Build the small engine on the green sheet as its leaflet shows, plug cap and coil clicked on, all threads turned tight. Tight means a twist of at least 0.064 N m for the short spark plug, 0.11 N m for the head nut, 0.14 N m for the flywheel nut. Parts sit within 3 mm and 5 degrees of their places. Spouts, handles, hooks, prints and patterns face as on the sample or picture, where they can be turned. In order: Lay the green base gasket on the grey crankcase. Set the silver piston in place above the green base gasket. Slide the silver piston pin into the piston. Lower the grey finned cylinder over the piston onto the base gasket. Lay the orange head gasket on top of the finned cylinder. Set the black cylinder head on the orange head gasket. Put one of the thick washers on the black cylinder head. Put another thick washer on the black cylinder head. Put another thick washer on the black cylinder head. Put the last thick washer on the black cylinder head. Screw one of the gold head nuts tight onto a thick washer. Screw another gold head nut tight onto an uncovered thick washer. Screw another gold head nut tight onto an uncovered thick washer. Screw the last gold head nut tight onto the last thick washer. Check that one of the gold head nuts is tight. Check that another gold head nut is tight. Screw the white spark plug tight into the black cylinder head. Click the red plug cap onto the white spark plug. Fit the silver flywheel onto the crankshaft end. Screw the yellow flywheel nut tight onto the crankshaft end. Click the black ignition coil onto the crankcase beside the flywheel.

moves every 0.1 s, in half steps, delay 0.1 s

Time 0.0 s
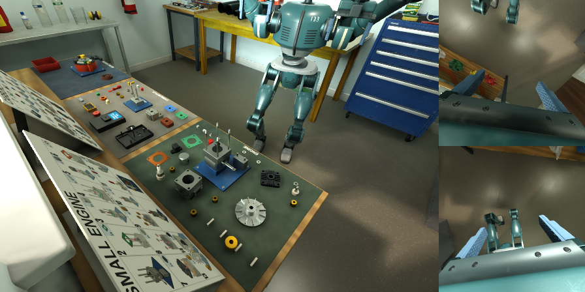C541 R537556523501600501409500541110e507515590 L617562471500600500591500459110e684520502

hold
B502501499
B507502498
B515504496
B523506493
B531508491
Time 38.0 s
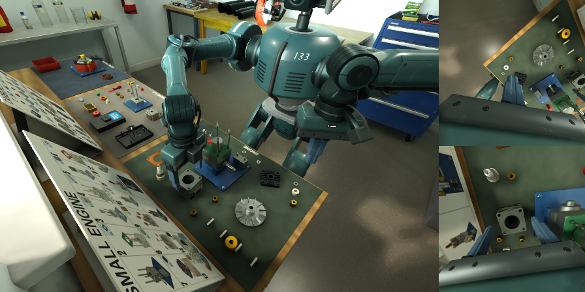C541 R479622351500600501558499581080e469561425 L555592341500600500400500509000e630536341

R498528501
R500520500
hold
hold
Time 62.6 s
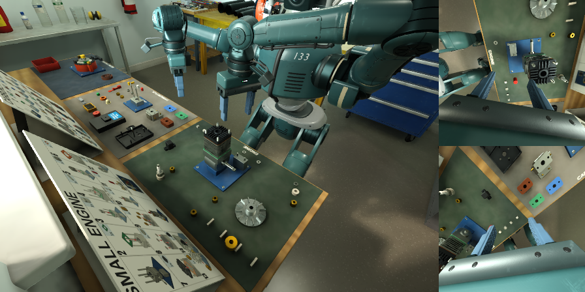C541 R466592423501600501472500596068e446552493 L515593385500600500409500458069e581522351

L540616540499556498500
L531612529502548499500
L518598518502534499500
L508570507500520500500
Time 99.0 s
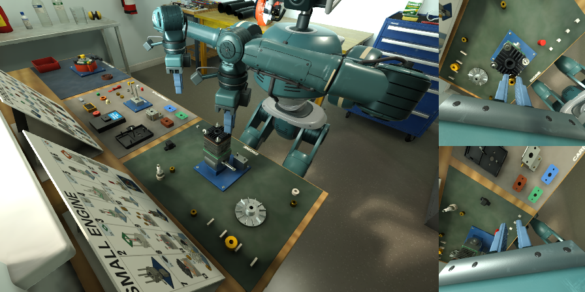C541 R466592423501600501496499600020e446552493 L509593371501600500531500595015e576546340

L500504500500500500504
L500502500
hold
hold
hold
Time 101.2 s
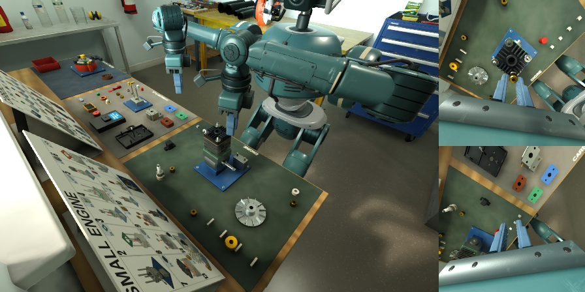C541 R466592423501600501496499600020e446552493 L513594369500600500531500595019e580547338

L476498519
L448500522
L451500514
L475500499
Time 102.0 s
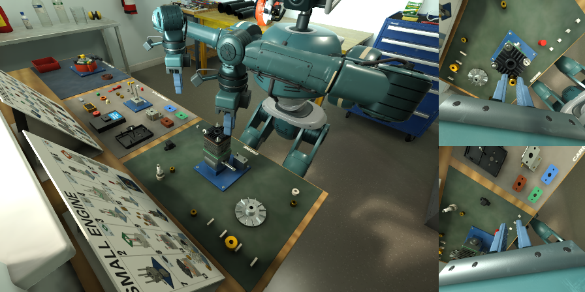C541 R466592423501600501496499600020e446552493 L511594369500600501531499595019e579547338

L499500512
L463500523
L448500517
L457500508
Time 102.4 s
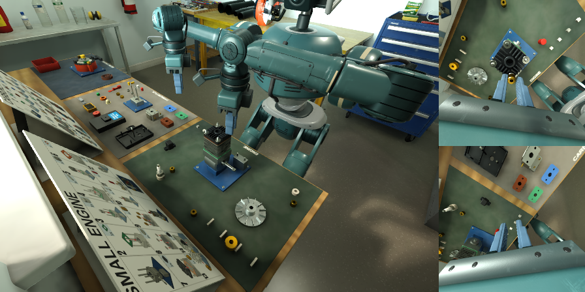C541 R466592423501600501496499600020e446552493 L507594372500600500531500595019e574546340

L491500491
L528500479
L549500482
L551500485
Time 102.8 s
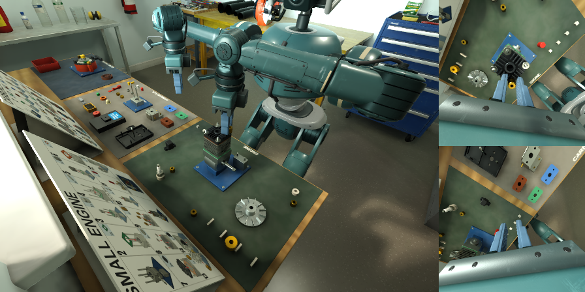C541 R466592423501600501496499600020e446552493 L510594370500600500531499595019e577547339

L521500501
L487500518
L455500523
L446500516
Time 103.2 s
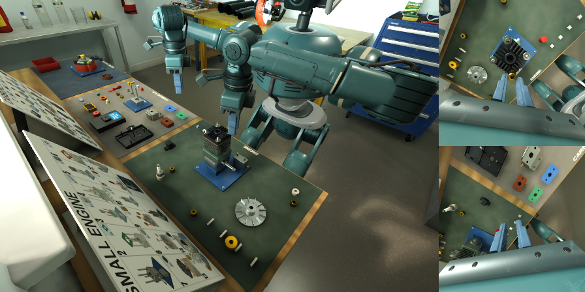C541 R466592423501600501496499600020e446552493 L509594371500600500530500595019e576547339

L468500503
L504500485e512496496
L539500476
L555500481
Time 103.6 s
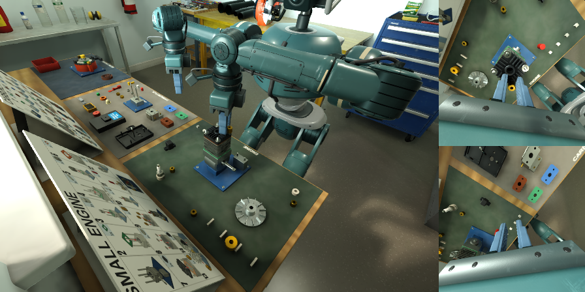C541 R466592423501600501496499600020e446552493 L507594371500600501531499595020e574547341

L538500492
L511498508
L471498522
L447500520
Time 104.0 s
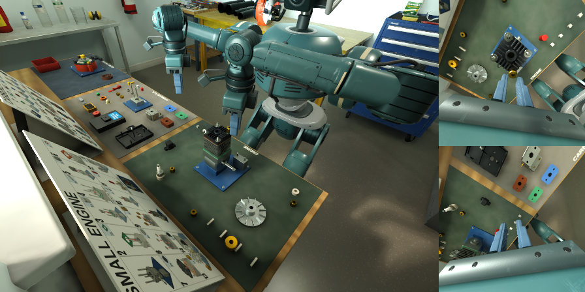C541 R466592423501600501496499600020e446552493 L512594370500600500531500595019e580546338

L452500511
L479500497
L520500481
L549500477
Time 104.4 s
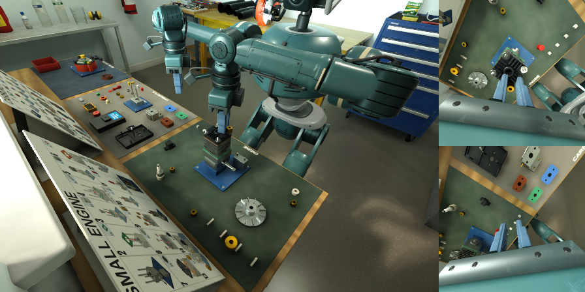C541 R466592423501600501496499600020e446552493 L506594371500600501531499595019e574547340

L551500485
L532500497
L491500513
L460500523
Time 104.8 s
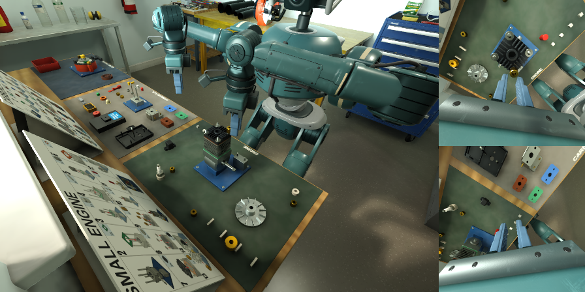C541 R467592423501600501496499600020e446552493 L512594370500600500531500595019e579547338

L447500515
L461500506
L497500490
L531500477
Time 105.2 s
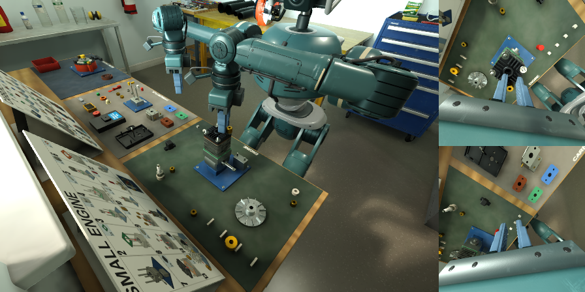C541 R466592423501600501496499600020e446552493 L505594371501600500531500595019e573547341

L543500483
L538500490
L511500499
L484500508
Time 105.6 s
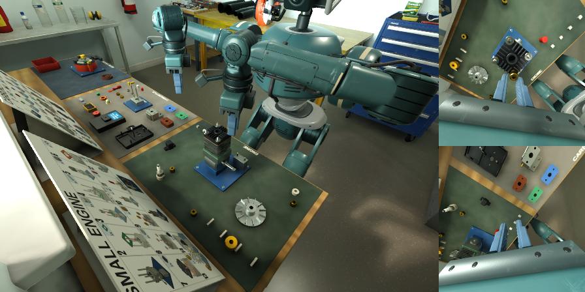C541 R467592423501600501496499600020e446552493 L512594369500600500531500595019e579547338

L479500508
hold
hold
hold
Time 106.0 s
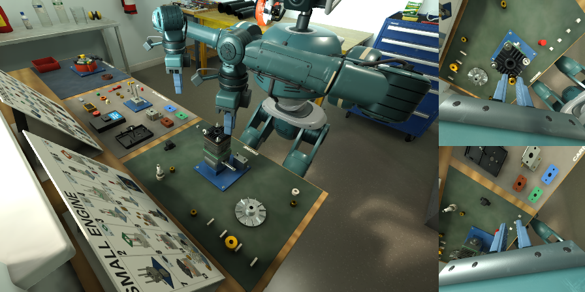C541 R466592423501600501496499600020e446552493 L509594370500600500531500595019e576547339

L498500501500500500481
L498502501500504500500
L499502503500522500500
L500502500500548500500e502500499
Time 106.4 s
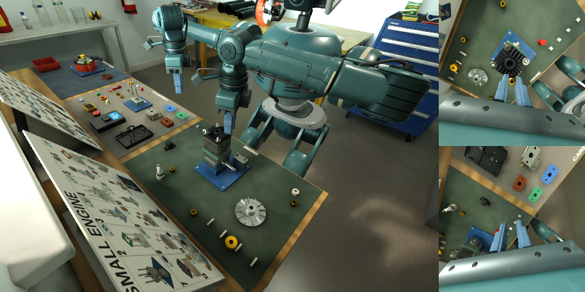C541 R466592423501600501496499600020e446552493 L509594371500600500533500594015e576547339

L500502500500580500500
L500502500500602500500
L500502500500614500500
L500500500500616500500
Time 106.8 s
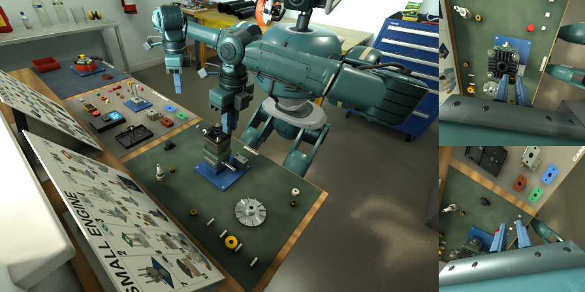C541 R466592423501600501496499600020e446552493 L509594371500600500586500552015e576550339

L501500502500616500500
L501500502500618500500
L501500502500618500500
L500500500500618500500e499510498
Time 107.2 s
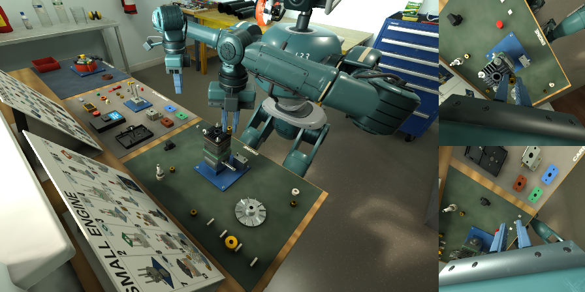C541 R466592423501600501496499600020e446552493 L509594371500600500596500473015e575554338

L500502500500618500500e500498500
L500500500500614500500e501490502
L500500500500594500500
L500500500500570500500
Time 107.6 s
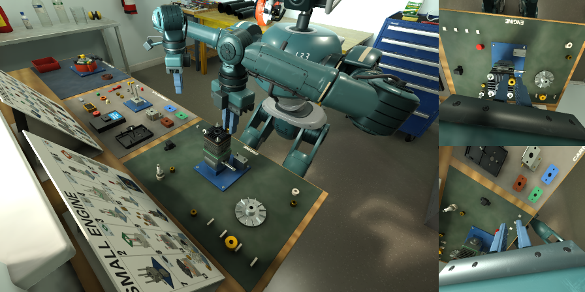C541 R466592423501600501496499600020e446552493 L509594371500600500556500417015e575553338

L500500500500540500500
hold
hold
hold
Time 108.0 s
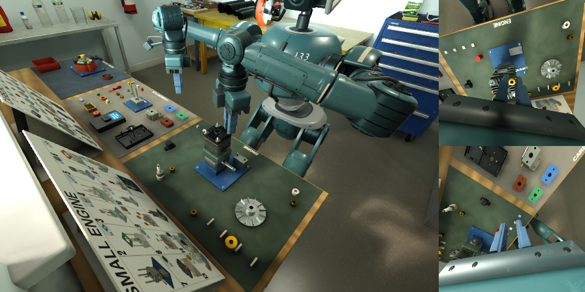C541 R466592423501600501496499600020e446552493 L509594371500600500535500406014e574554338

L500500500500502500510
hold
hold
hold
hold
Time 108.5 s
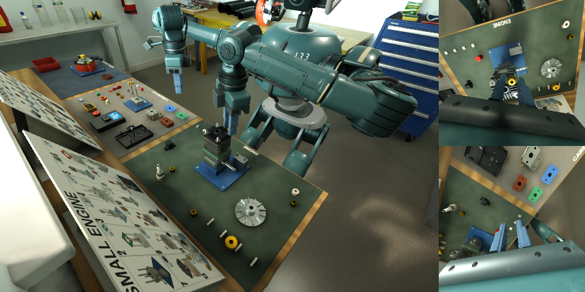C541 R466592423501600501496499600020e446552493 L509594371500600500534500406024e574554338

hold
L500484500e502484504
L499468498e504468507
L494460492500496500500e505456511
L487464479500488500500e501464511
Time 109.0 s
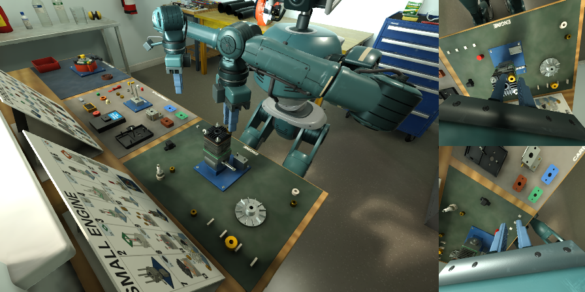C541 R466592423501600501496499600020e446552493 L509590370500600500534500406024e575551339

L477482458500470500500
L468506440500450500500
L461530428500430500500
L457544423500418500500
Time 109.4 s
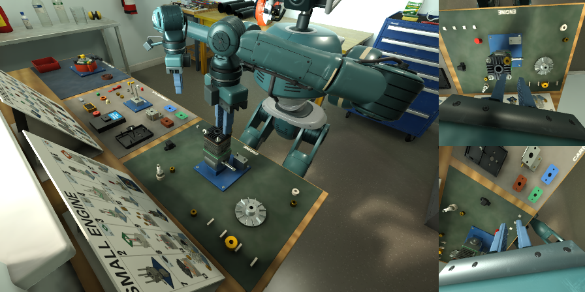C541 R466592423501600501496499600020e446552493 L502589359501600501564500423024e573548340

L457556423500412500500
L458562425498410501500
L460566430498410501500
L462570434500410500500
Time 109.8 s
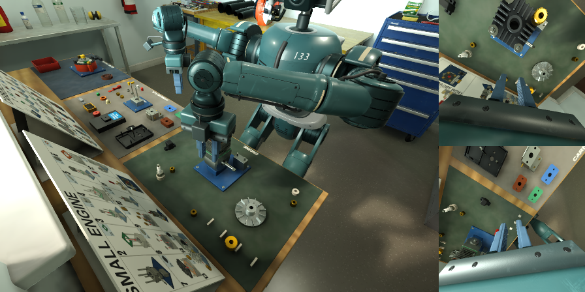C541 R466592423501600501496499600020e446552493 L494601344501600501597499476024e568553342

L465576439500412500500
L468578445498416501500
L476578456498430501500
L482574469498450501500
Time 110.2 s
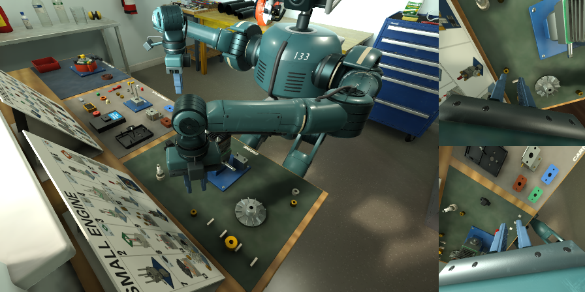C541 R466592423501600501496499600020e446552493 L488617332501600501594499534024e561562344

L489558483498472501500
L495536494
L499516498
L500506500
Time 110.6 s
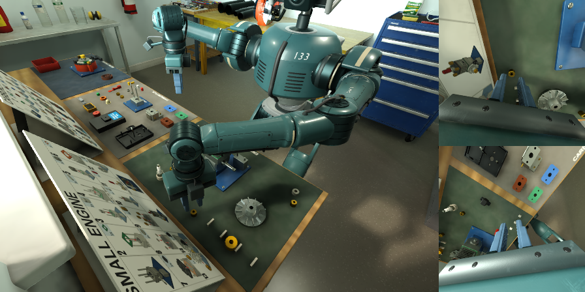C541 R466592423501600501496499600020e446552493 L486625330501600500589499546024e559566345

hold
hold
L498512501503500501503
L498524501
L500534500
